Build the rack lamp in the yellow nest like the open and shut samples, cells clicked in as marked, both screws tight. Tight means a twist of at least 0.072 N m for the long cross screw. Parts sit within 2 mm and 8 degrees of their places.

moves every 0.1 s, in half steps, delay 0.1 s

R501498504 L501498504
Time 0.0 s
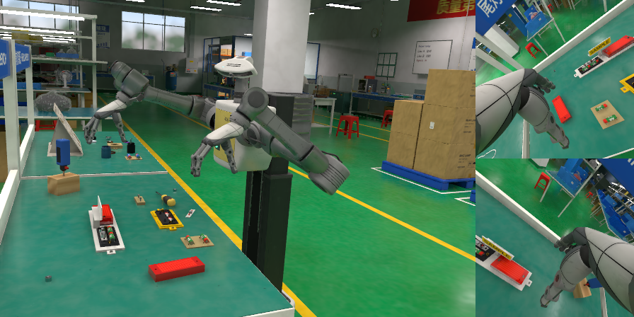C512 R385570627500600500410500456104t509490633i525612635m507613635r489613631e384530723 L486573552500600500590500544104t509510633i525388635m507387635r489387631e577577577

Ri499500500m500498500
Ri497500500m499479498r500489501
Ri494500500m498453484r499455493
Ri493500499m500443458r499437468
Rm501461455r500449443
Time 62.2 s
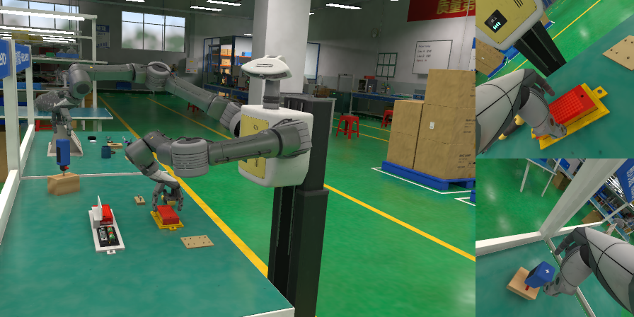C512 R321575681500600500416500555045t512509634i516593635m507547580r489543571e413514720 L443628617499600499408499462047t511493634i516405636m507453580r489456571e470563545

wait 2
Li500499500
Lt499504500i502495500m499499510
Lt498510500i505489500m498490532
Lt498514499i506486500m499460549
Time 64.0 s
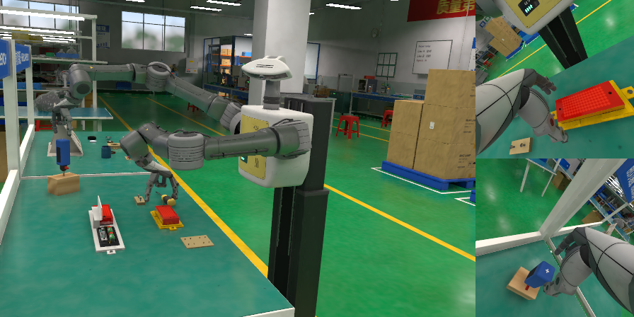C512 R321575681500600500416500555045t512509634i516593635m507547580r489543571e413514720 L433622631500600499423499436090t510501634i526395636m507395635r489456571e466560552

L426498604504432507500t502490500i500510500m500511500
L426498604504432507500t502490500i500510500m500510500
L425498602504434507500t502489500i500510500m500510500
L436504590503442508500t502489500i500510500m500510500e482490559
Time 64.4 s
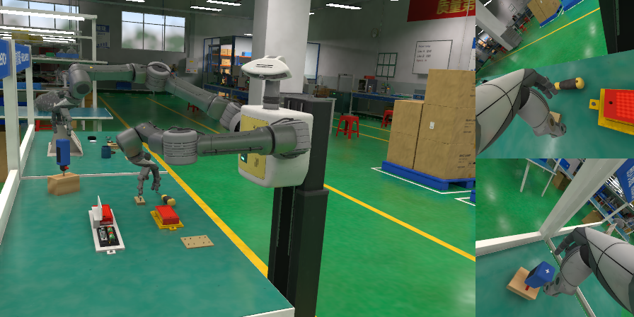C512 R321575681500600500416500555045t512509634i516593635m507547580r489543571e413514720 L416622653497600500462499408063t512488634i526409636m507409635r489456571e460559564

L454514564503460508500t502491500i500511500m500511500e485494549
L476518536502476506500t501491500i500511499m500511500
L491512511t501492501i500511500m500511500
Lt501491500i500505500m500505500
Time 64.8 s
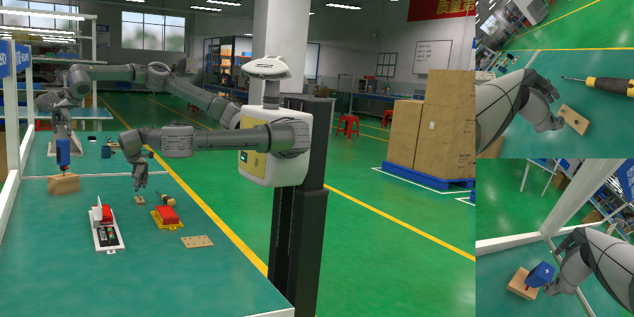C512 R321575682500600500416500555045t512509634i516593635m507547580r489543571e413514720 L405624667494600500492499400037t514476634i526423636m507423635r489456571e457558574

L504500499t500497500i500505500m500505500
Lt501497500i500504500
Lt500497499i500503499m500502499
L504506499501500502500t500499500i500502500m500502500
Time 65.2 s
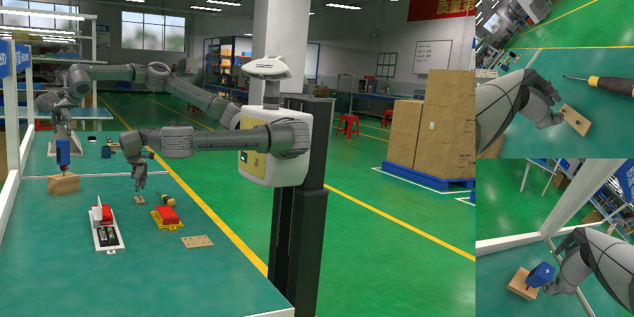C512 R321575681500600500416500555045t512509634i516593635m507547580r489543571e413514720 L405625667493600500493500400022t515469634i526430636m507431635r489456571e457558574

L504522499t500499500i500501500m500501500
L504532499t500499500i500501500r500500499
L503530501r500500501
L502520499t500498500i500501500m500501500r500500499
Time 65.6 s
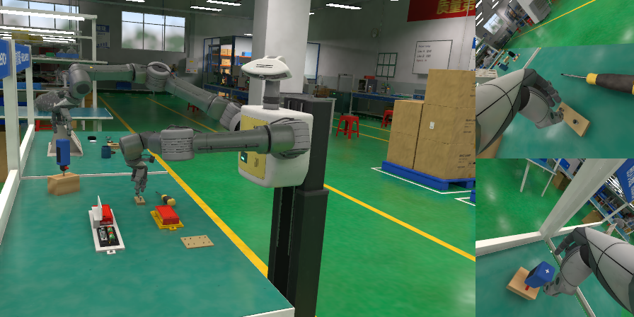C512 R321575681500600500416500555045t512509634i516593635m507547580r489543571e413514720 L405629667493600500493500400018t516467634i526432635m507432635r489456571e457561574

L502510499t500500501r500500501
Lt500497500i500503500m500504500
Lt501495500i500505500m500505500
Lt501495500m500505500
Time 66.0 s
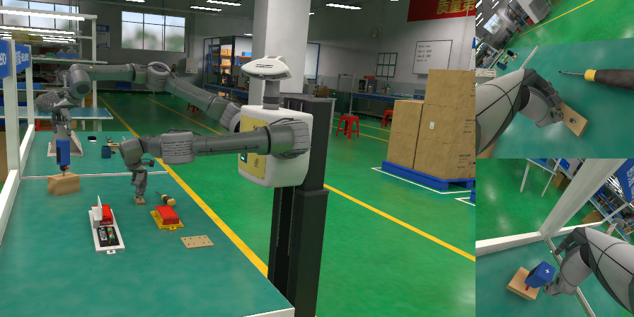C512 R321575681500600500416500555045t512509634i516593635m507547580r489543571e413514720 L405632667493600500493500400015t516465634i526434635m507434635r489456571e457563575

Lt501496500i500505500m500505500
Lt501496500i500505500m500505500
Lt501496500i500505500m500505500
Lt501496500i500505500m500504500
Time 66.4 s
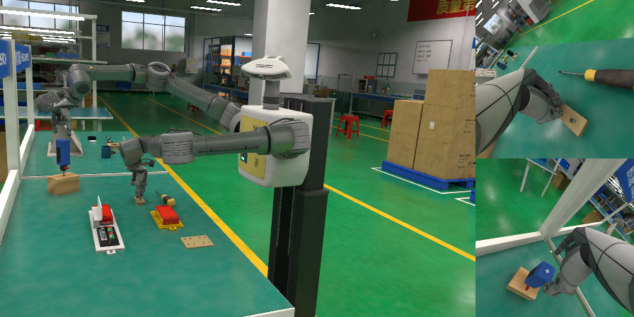C512 R321575681500600500416500555045t512509634i516593635m507547580r489543571e413514720 L405632667493600500493500400003t517460634i526440636m507441635r489456572e457563575

Lt500497499i499501499m500501499r500500499
Li499500499m500500499r500500497
hold
Lt500498499r500500498
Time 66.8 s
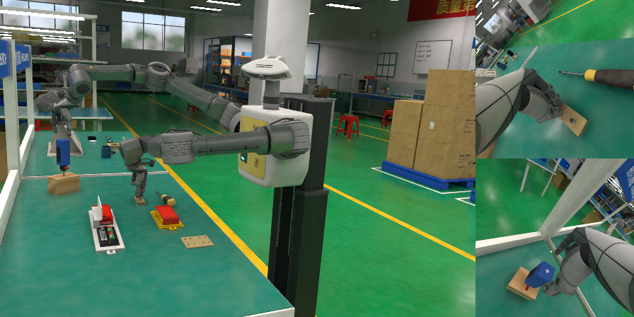C512 R321575681500600500416500555045t512509634i516593635m507547580r489543571e413514720 L405632667493600500493500400001t517459635i525442635m507442635r489456570e457563575

L504496499
L504492499
L504484499
L502474499
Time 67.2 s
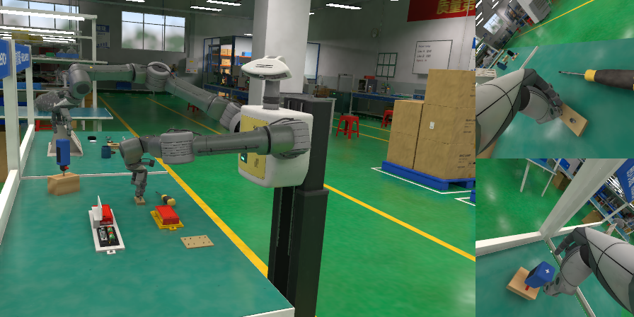C512 R321575681500600500416500555045t512509634i516593635m507547580r489543571e413514720 L405631667493600500493500400001t517459634i525441635m507442635r489456568e457562575

L504462499
L508450493e502472489
L524446477502500499500e506466468
Re496508493 L544456449503500497500e518472437
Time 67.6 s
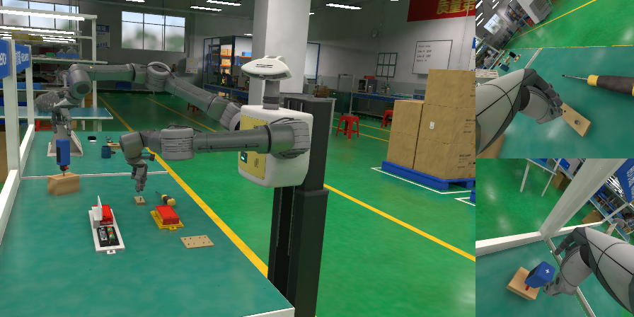C512 R321575681500600500416500555045t512509634i516593635m507547580r489543571e413514720 L405624667493600500493500400001t517459634i525441635m507442635r489456568e457558573

L562474428
L570484415505500496500
L578500414504500494500
L576500413504500494500e552500406
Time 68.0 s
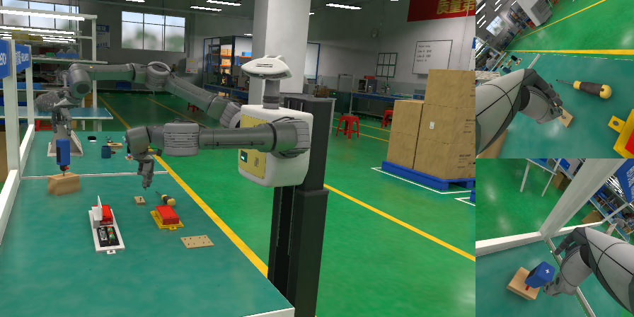C512 R321575681500600500416500555045t512509634i516593635m507547580r489543571e413514720 L416618654494600503493502400001t517459634i525441635m507442635r489456568e463553556

L575500415502500495500
L571500418502500495500
L560510433502500495500
L538524457
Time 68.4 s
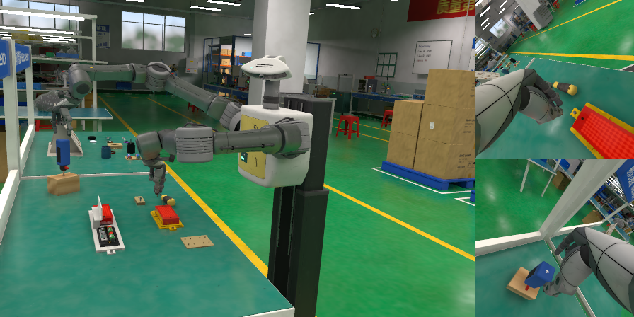C512 R321575681500600500416500555045t512509634i516593635m507547580r489543571e413514721 L431618637496600505494505400001t517459634i525441635m507442635r489456568e475553537

L519528481501502496500
L506516494
hold
hold
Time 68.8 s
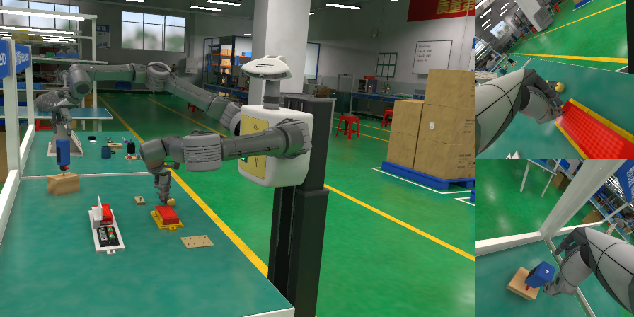C512 R321575681500600500416500555045t512509634i516593635m507547580r489543571e413514721 L436623631499600507493507400001t517459634i525441635m507442635r489456568e480556532

L504498499
L504502499
L503508497
L501512497501500502500
